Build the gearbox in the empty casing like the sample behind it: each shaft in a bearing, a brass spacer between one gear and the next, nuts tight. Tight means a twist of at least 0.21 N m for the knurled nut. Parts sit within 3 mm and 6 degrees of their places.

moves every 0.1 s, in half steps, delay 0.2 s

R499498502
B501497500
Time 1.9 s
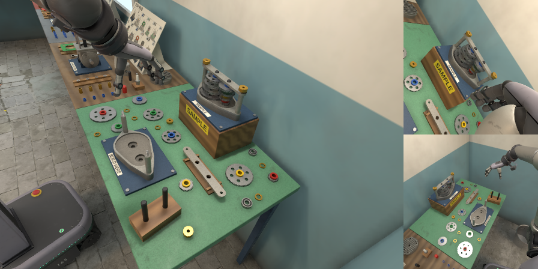C541 R474566365500600500567500574080t513490603i518589604m503590605r489590602e393507371

B502490500
R500500500 B504479500
B506468501
B508458501
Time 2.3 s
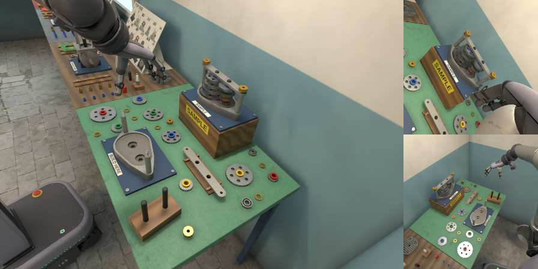C541 R477566363500600500567500574080t513490603i518589604m503590605r489590602e397507369

B510450501
B511443501
B512438501
B513434501
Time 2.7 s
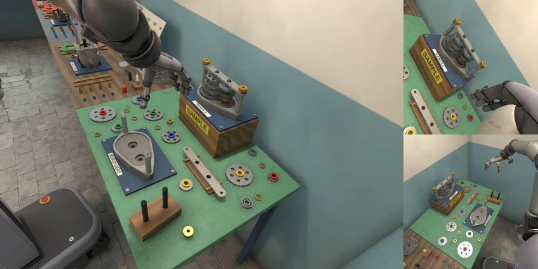C541 R495566352500600500567500574080t513490603i518589604m503590605r489590602e414507358

B513432501
B513431501
B513433501
B513437502
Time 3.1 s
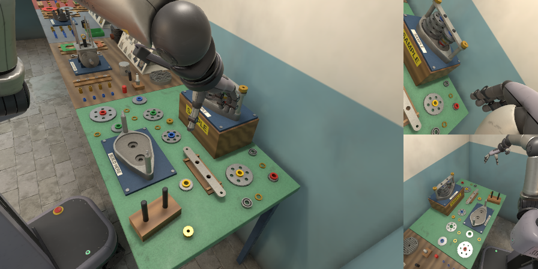C541 R520566338500600500567500575080t513490603i518589604m503590605r489590602e439507344

B512442502
B510448501
B508456500
B506465500
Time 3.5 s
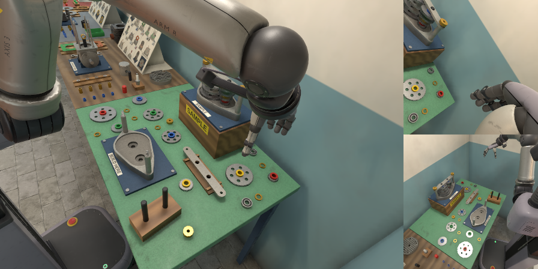C541 R542566326500600500566500575080t513490603i518589604m503590605r489590602e461507331

B505475501
B503486501
hold
hold
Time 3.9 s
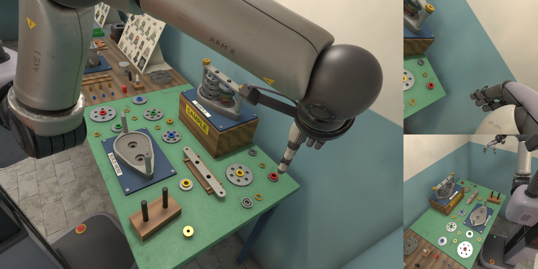C541 R553566320500600500566500575080t513490603i518589604m503590605r489590602e470507326

hold
hold
hold
hold
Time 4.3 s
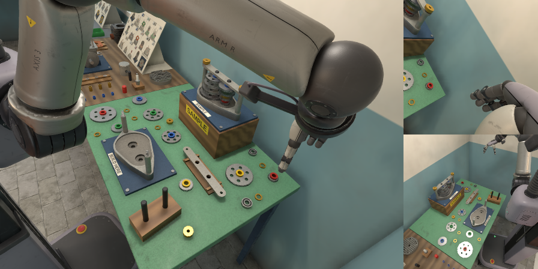C541 R552566320500600500566500575080t513490603i518589604m503590605r489590602e471507325

hold
hold
R499500502
R505502509499498498500
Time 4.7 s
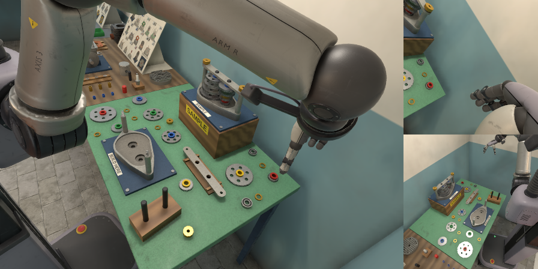C541 R552566320500600500566500575080t513490603i518589604m503590605r489590602e471507325

R515508523498494494500
R528514544498488488500
R539522566497482482500
R547530588498476478500
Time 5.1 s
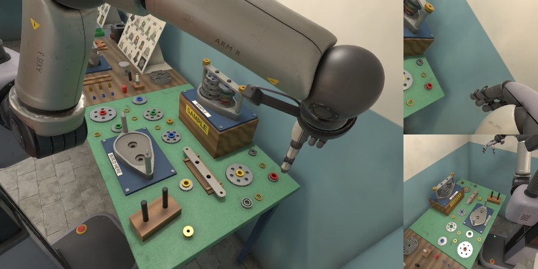C541 R554567323503600499564499577080t513490603i518589604m503590605r489590602e472508326

R554536611498472471500
R558540631498470467500
R556542652499468463500e539522513
R548542667501468460500e543524516
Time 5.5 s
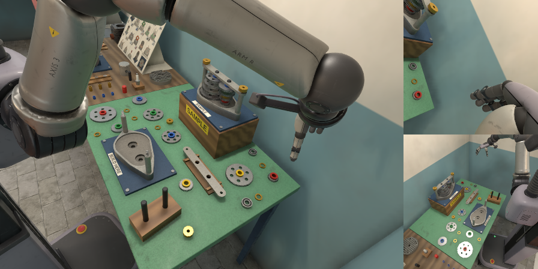C541 R564573340517598500551492586080t513490603i518589604m503590605r489590602e477510327

R538540681502470460500e543528516
R525534689504472459500e543530512
R511528691504476459500e544534508
R496518687505482461500e542534506
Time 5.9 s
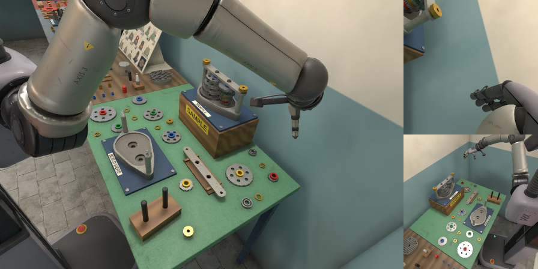C541 R572580369538592505531482593080t513490603i518589604m503590605r489590602e484514330

R480508677504486465500e541536504
R472494657508498472500e539536499
R480478613521522494500e539540478
R489474555532548522500e539542457
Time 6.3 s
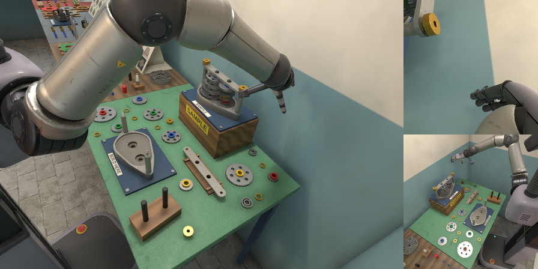C541 R571582400556582511519474595080t513490603i518589604m503590605r489590602e490520332

R492476507538562549500e535544442
R482486480537562566500e530542439
R462496478531552574500e523540443
R448500480527540577500e518536449
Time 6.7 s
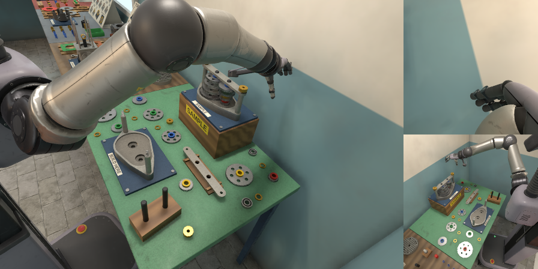C541 R569579405542590512552465578080t513490603i518589604m503590605r489590602e496527324

R446500479527532575500e513532452
R456500471530530570500e509528453
R473502466532532564500e504522459
R488506466529532554500e500518466
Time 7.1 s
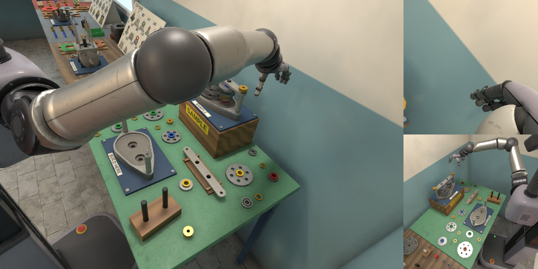C541 R560580402503597523579484558080t513490603i518589604m503590605r489590602e498532316

R498506471525530543500e498512473
R500504479517522530500e499510482
R500500487
R498500494504506507500
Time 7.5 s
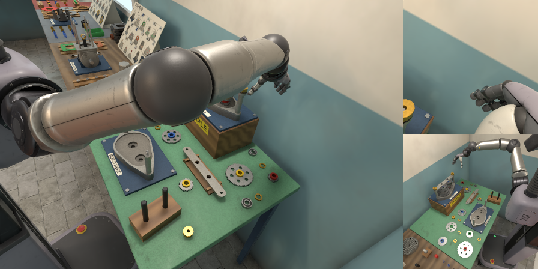C541 R558581397482590539591499542080t513490603i518589604m503590605r489590602e498534311

hold
hold
hold
hold
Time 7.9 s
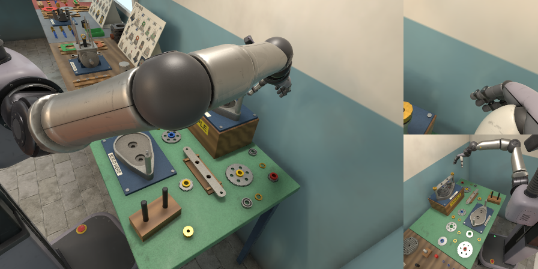C541 R558581396480589541592502540080t513490603i518589604m503590605r489590602e498535310

hold
hold
R496496501
hold
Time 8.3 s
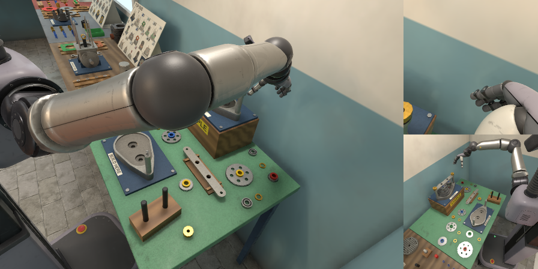C541 R558581396480589541592502540080t513490603i518589604m503590605r489590602e498535310

hold
hold
hold
R499506502e500508500
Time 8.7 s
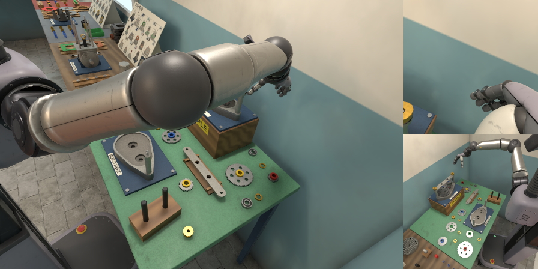C541 R558580396481589541592502540080t513490603i518589604m503590605r489590602e498535310

R499522502e500524500
R498542501e500542500
R498558501e502556499
R498566501e502560499
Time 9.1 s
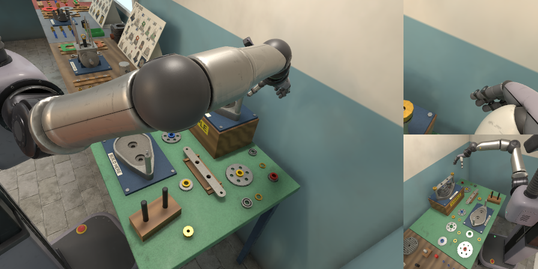C541 R558584396481589541592502540080t513490603i518589604m503590605r489590602e498538310

R498564501e502560499
R498560501e502558499
R496550501e499554498
R496534501e498546499
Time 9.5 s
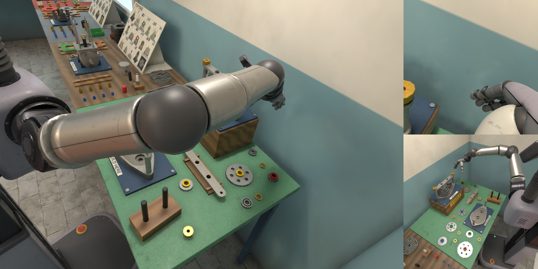C541 R558595396481589541592502540080t513490603i518589604m503590605r489590602e498547310

hold
R498502501
hold
hold
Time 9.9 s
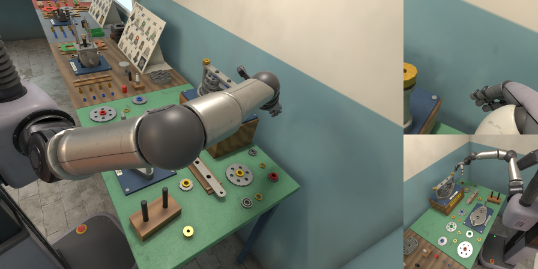C541 R558599396481589541592502540080t513490603i518589604m503590605r489590602e498553310

hold
hold
Ri499500500m500490501r500495501
Ri497500500m500463490r500472499
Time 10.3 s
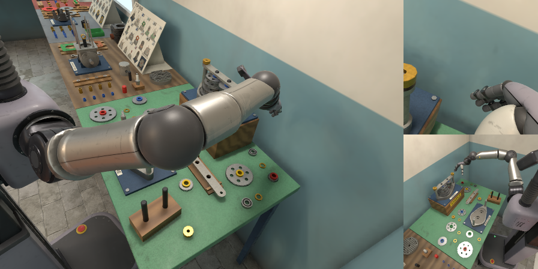C541 R558599396481589541592502540080t513490603i518589604m503590605r489590602e498553310

Ri496500500m501450470r501448478
Ri496500500m502461461r502452460
Rm502481469r501472457
Rm501495485r501492472
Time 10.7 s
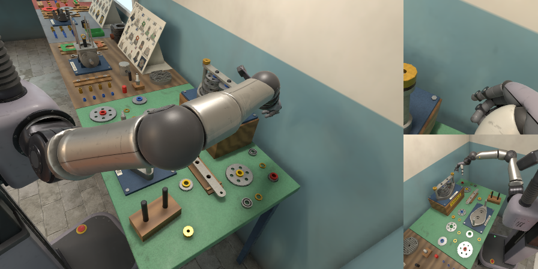C541 R558599396481589541592502540063t513490603i514589604m504541580r491541584e498553310

Rm500498494
Rm500499496r500500496
R501508502t500507501i500493500m500500497r500500498
R506526505t500510498i500488494
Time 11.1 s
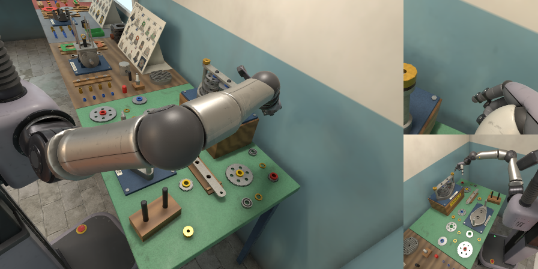C541 R558599396481589541592502540060t513489603i513588604m505537564r492533557e498553310

R514554511t500512495i500488492
R521582515t500512489i500488487
R526602517t500511488i500496493
R530614518t500505493i500496495
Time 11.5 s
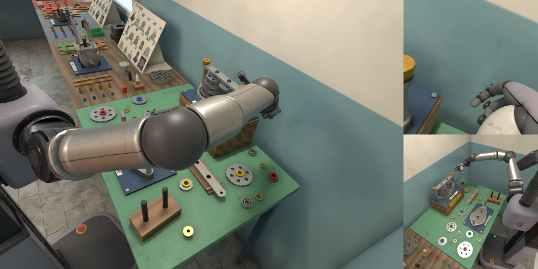C541 R560607398480589541592502540039t513503599i513573597m505537563r492534556e501556312

R531618520t500504495i500498498e534548544
R531618520t500503500i500496498m500500499e533554548
R529616520t499500500i500499499m500500499e531560549
R529612519t500504499i501497499e528566544
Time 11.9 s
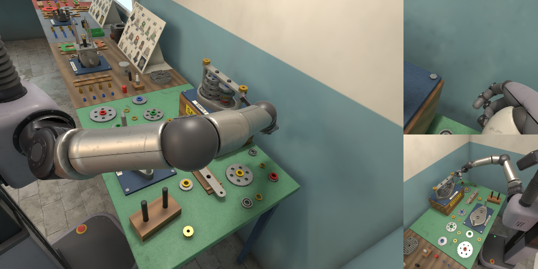C541 R565626401480589541592502540030t513510591i513568592m505537562r492534556e506564320

R525598515t500509498i501492498m500500498r500500498e524566539
R520576511t500499500i500499500m500500501r500501500
R512550507t500498500i499503501r500500501
R506526505r500500501
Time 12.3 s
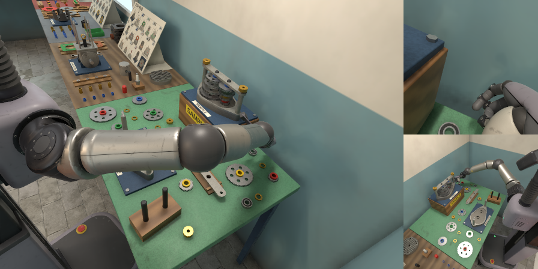C541 R570644404480589541592502540021t513516591i514562590m505537561r492534554e510574326

hold
hold
hold
R492512509
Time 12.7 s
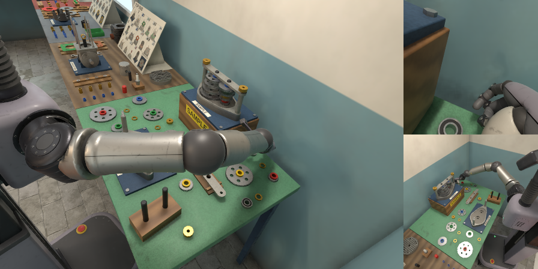C541 R571647404480589541592502540028t513511591i513568592m505537563r492534556e511577328

R488528516
R487544519
R488548516
R492542509
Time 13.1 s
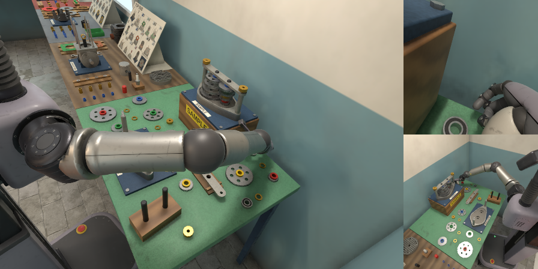C541 R570651406481589541592502540028t513511591i513568592m505537563r492534556e511579330

R495532504
R496518501
hold
hold
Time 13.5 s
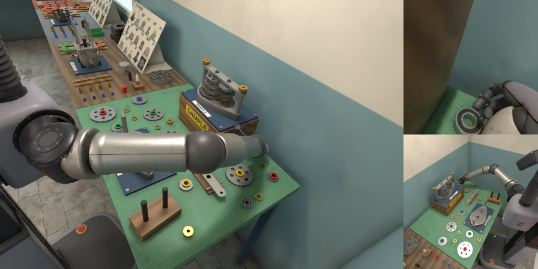C541 R569658408480589541592502540028t513511591i513568592m505537562r492534556e512582332

hold
R498494501
R498488501
R498486501
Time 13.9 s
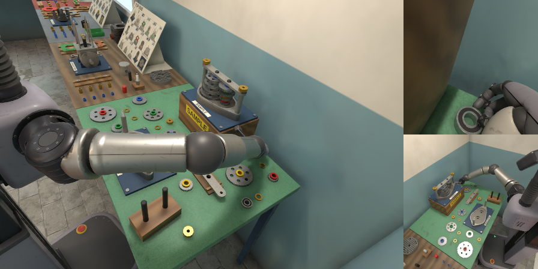C541 R569658408481589541592502540028t513511591i513568592m505537562r492534556e512582332

hold
hold
hold
hold
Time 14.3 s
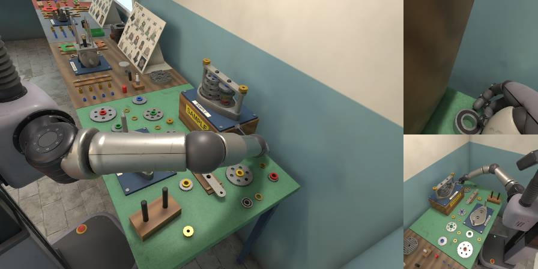C541 R569656408481589541592502540028t513511591i513568592m505537563r492534556e512581332

Rt501506500i501495500
hold
Ri501495500
Ri500495500
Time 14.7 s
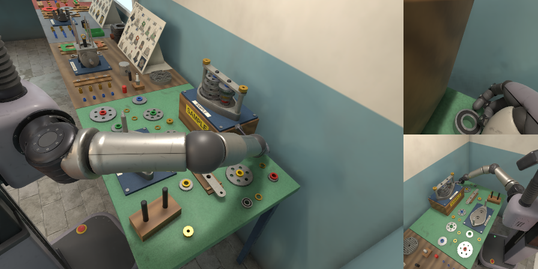C541 R569656408481589541592502540023t514515591i514564592m505537563r492534556e512581332

Ri500495500
Ri501495500
Rt499498499i500498499
Rt499501499i500497499m500500498r500500498
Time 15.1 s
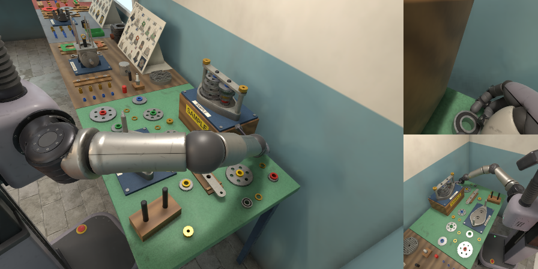C541 R569656408481589541592502540019t514517591i514560592m505537563r492534556e512581332

Rt500503499i501496499m500500497
Rt501505499r500500497
Rt501505499i501495499m500500497
Rt500506498i500494498m500500497r500500498
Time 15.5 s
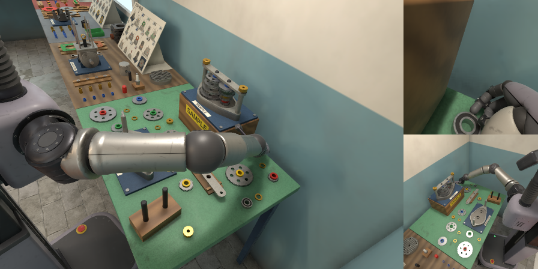C541 R569656408481589541592502540019t514517591i515559592m505537560r492534554e512581332

Ri500493498r500500498
Rt500507498m500500497r500500498
Rr500500498
Rt500508497i501491497m500500498r500500498
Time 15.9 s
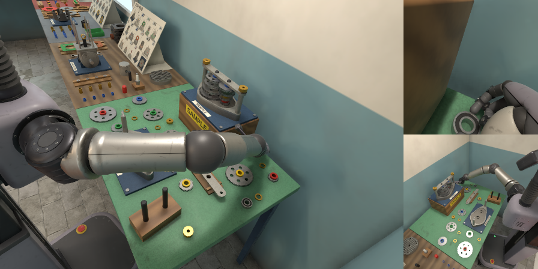C541 R569656408481589541592501540018t514517591i514559592m505537557r492534551e512581332

Rt501509497m500500498r500501498
Rt501510496i502490496
R498496501i502489496r500501499
R498490501t501511496m500501499r500501499
